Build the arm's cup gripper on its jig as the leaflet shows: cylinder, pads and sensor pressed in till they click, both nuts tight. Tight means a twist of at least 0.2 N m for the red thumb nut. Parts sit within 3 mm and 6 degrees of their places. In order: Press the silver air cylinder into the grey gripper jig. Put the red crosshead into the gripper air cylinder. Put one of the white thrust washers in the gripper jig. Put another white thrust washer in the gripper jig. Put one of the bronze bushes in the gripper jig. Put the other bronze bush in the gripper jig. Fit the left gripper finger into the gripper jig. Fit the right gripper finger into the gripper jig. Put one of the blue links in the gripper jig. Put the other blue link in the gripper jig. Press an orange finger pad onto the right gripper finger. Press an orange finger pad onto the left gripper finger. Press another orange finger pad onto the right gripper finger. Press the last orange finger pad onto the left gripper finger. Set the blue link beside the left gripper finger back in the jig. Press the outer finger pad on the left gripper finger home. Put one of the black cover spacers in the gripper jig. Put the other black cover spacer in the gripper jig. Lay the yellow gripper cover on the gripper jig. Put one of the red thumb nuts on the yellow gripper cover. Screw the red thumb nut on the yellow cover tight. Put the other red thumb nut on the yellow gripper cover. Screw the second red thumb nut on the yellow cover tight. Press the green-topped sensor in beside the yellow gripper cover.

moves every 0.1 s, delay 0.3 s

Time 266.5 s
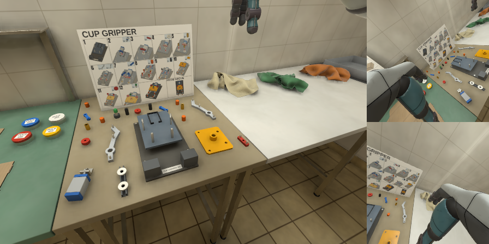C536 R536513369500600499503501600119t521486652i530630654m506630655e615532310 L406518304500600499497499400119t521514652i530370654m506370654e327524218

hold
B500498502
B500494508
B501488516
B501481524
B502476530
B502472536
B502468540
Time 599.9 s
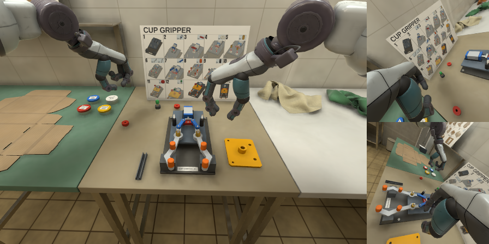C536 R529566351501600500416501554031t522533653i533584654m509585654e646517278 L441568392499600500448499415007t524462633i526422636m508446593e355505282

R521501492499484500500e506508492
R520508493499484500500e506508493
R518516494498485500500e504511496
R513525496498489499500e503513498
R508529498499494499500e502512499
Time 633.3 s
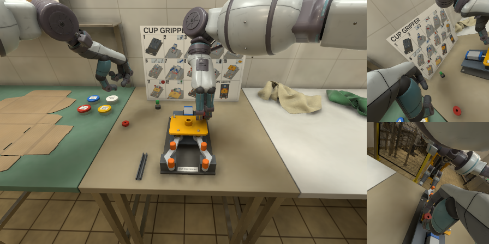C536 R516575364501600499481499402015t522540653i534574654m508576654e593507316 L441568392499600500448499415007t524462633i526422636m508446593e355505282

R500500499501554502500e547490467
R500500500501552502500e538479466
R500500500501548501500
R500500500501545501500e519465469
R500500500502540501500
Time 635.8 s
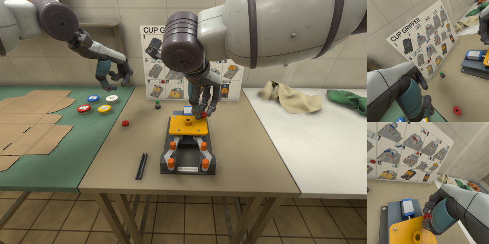C536 R515574364498600500576501565015t522540653i534573654m508576654e599491307 L441568392499600499448499415007t524462633i526422636m508446593e355505282

R500500499499526499500
R500500499499513499500e488495501
hold
Rt501520493m500491495
hold
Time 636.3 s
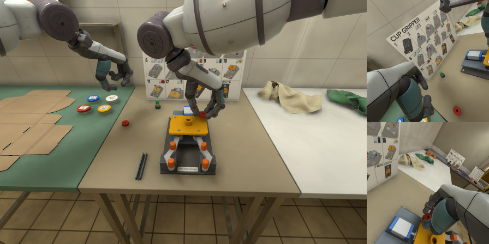C536 R515574365500600499599500490015t522540653i534574654m508576654e580489313 L441568392499600499448499415007t524462633i526422636m508446593e355505282

Rt500512497i499495499m500494498
Rt500502500i500499500m500499501
Rt500499500i500501500m500500501
Rm500501500
Rt500500499i500501499
Rt500500499i500501500m500501500
Rt500497500i500504500m500504500
Rt500494500i499509500m500508499
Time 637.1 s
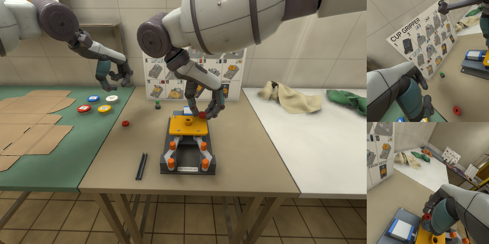C536 R515575364501600499599499489019t522537653i534575654m508578655e579488313 L441568392499600499448499415007t524462633i526422636m508446593e355505282

Ri499510500m500505499
Rt500497500i500505500
R500500500500496500500i500500501
R500500500500486500500
R500500500500473500500i500499500
R500500499500459501500m501499500e525492488
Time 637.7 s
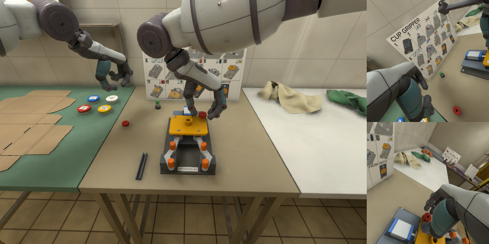C536 R515575364500600499599499489032t521532653i533585654m508585654e579488313 L441568392499600500448499415007t524462633i526422636m508446593e355505282

R500499499500450501500
R500499498501446501500t500501500e548506484
R501500499501446501500e559523485
R501501499501446501500e565537484
R502501499500446502500
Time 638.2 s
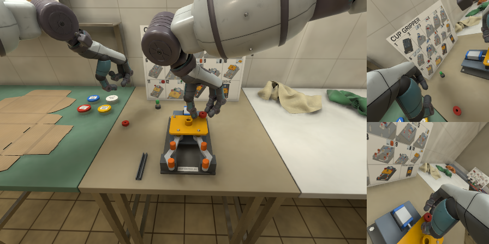C536 R515575364501600498589500545032t521532653i534584654m509584654e589486309 L441568392499600499448499415007t524462633i526422636m508446593e355505282

R502500499500447502500e556527474
R501499499501450502500
R501499499501454502500e539522477
R502500500500458502500
R502501501499461502500e524517485
